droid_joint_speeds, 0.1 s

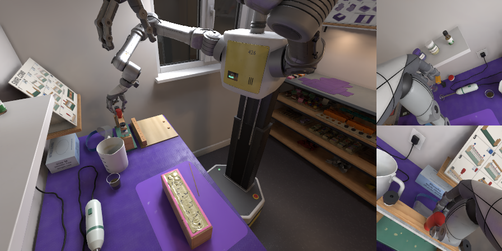R joints 86 85 -105 102 -123 41 -107, 620 -430 190, 5 -1 -100, 97 -26 5, 22, tips 15 31 134, 25 70 135, 6 69 135, -11 47 60. L joints 111 39 -63 89 79 -97 73, 674 -7 607, 0 0 -100, -100 0 0, 104, tips 9 10 133, 25 -112 135, 6 -113 135, -11 -113 131. Torso joints 886. Base. Camera 893 461 687, -54 -61 -58, -74 67 -1

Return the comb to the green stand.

[0.00, -0.01, 0.01, 0.01, -0.02, 0.02, 0.02, 0.93, 0.000, 0.000, 0.000, 0.000, 0.000, 0.000, 0.000, 0.000, 0.000, 0.000, 0.000, 0.000, 0.00, 0.00, 0.00, 0.01, 0.00, -0.01, 0.01, 0.00, 0.000, 0.000, 0.000, 0.000, 0.000, 0.000, 0.000, 0.000, 0.000, 0.000, 0.000, 0.000, 0.000, 0.000, 0.000, 0.00]
